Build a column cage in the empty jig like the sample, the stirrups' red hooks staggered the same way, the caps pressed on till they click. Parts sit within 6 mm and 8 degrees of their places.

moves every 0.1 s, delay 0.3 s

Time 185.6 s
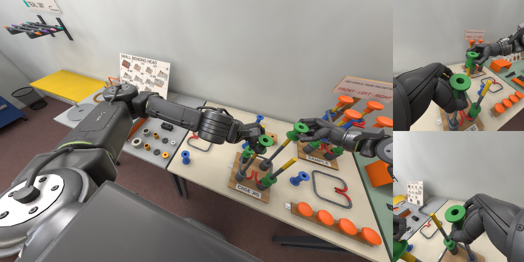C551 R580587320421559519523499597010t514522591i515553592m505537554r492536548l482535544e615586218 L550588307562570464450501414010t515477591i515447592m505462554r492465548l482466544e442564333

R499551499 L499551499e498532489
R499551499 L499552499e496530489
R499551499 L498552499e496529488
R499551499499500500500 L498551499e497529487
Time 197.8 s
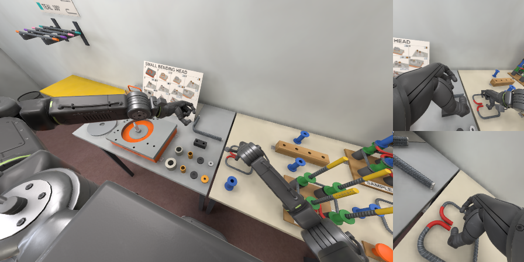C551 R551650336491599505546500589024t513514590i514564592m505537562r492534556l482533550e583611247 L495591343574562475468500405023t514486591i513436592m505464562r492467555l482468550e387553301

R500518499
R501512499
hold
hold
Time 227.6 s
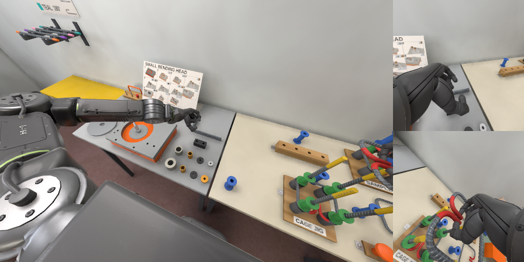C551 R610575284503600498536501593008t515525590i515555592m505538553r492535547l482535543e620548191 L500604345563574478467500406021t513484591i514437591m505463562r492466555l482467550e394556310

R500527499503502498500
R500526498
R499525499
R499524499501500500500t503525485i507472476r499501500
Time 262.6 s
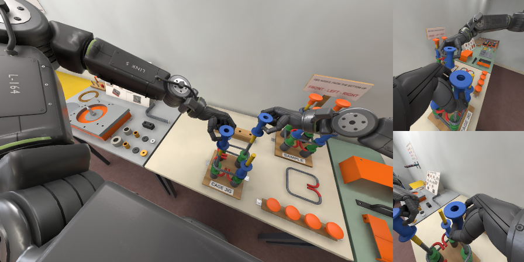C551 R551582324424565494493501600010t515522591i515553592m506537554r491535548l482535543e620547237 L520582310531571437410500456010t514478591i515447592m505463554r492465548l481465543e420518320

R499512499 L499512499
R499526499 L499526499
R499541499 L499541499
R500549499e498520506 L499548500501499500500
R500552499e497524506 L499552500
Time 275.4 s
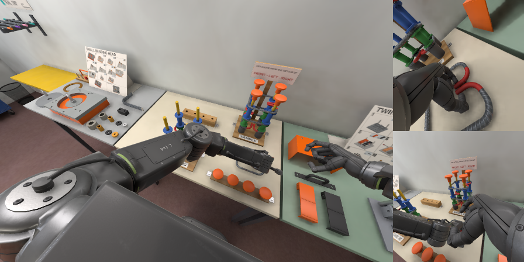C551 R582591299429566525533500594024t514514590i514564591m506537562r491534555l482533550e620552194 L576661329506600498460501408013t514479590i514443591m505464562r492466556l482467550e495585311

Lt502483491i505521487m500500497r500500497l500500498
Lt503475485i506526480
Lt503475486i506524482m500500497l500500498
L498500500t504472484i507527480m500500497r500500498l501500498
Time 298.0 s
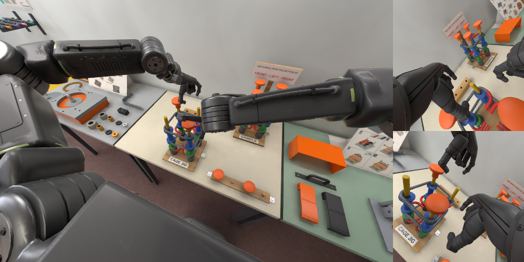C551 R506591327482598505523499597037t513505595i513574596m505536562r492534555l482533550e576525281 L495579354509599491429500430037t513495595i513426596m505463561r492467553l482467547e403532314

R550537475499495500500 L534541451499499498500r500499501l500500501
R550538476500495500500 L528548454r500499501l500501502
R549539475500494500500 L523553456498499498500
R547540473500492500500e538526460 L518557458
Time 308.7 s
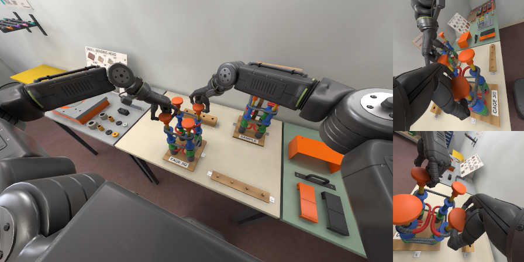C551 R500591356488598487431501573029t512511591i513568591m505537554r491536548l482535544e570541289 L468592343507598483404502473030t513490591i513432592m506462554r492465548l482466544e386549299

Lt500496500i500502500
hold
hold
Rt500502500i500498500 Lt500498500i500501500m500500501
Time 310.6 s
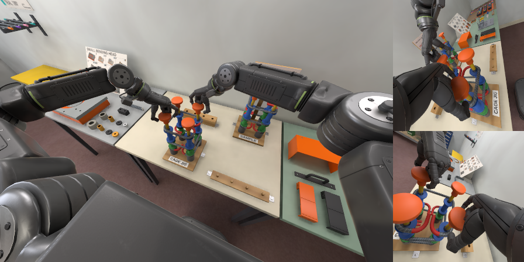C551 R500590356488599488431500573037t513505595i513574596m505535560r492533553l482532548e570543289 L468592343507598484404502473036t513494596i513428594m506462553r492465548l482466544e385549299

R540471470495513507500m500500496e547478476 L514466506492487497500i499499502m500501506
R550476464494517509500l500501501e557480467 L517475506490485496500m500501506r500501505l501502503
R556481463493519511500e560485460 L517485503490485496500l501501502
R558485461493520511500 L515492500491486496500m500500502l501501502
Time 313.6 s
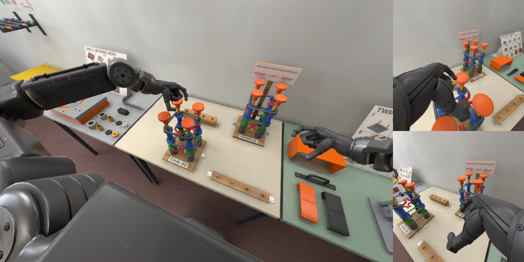C551 R574585307432572511517500599038t513505595i513574596m505537562r492534555l482533550e624548207 L484577345551579467446500416037t513495595i512426596m506464562r492466555l482467550e386548299

L489497503
L477495509
L462492515
L452490519
L446489522
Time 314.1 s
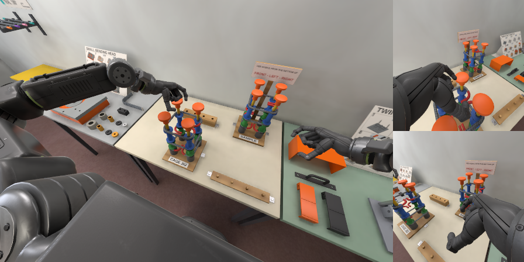C551 R574585307432572511517500599038t513505595i513574596m505537562r492534555l482533550e624548208 L483577345551579467445500416037t513495595i512426596m506464562r492466555l482467550e385548298

L444488523
L445488522
L449489520
L457491517
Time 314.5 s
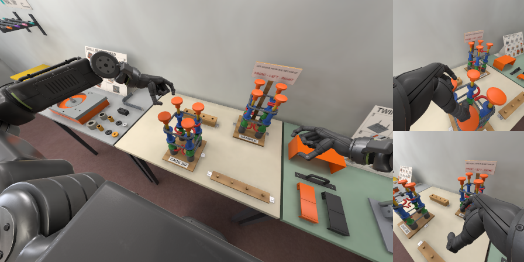C551 R574585307432572511516500599038t513505595i513574596m505537562r492534555l482533550e624548208 L469574352552579467446501416037t513495595i512426596m506464562r492466555l482467550e382551293

L467493513
L480496508
hold
hold
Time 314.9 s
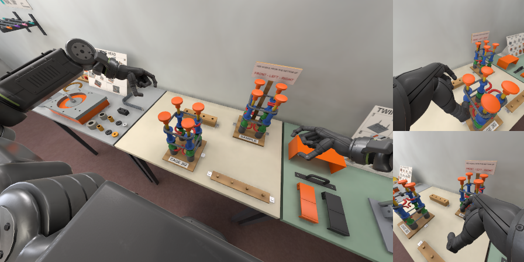C551 R574585307432572511517500599038t513505595i513574596m505537562r492534555l482533550e624548208 L452571359552579467445501416037t513495595i512426596m506464562r492466555l482467550e381553290

L500499499
hold
hold
hold
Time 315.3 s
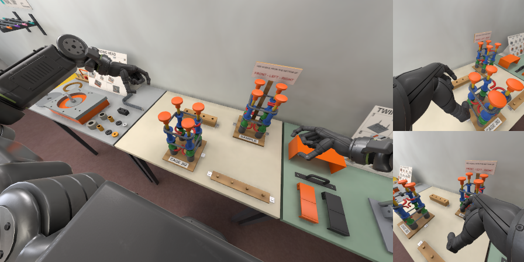C551 R574585307432573511517500599038t513505595i513574596m505537562r492534555l482533550e624548208 L447570361552579467445501416037t513495595i512426596m506464562r492466555l482467550e381552290

hold
hold
L500499498
hold
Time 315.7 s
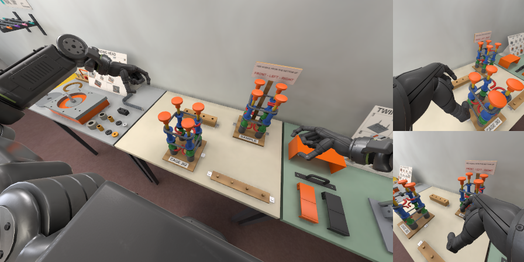C551 R574585307432573511517500599038t513505595i513574596m505537562r492534555l482533550e624548208 L447570361552579467445501416037t513495595i512426596m506464562r492466555l482467550e381552290

hold
hold
hold
hold
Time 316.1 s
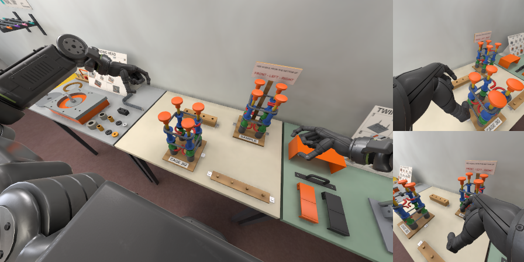C551 R574585307432573511517500599038t513505595i513574596m505537562r492534555l482533550e624548208 L447570361552579467445501416037t513495595i512426596m506464562r492466555l482467550e381552290

done
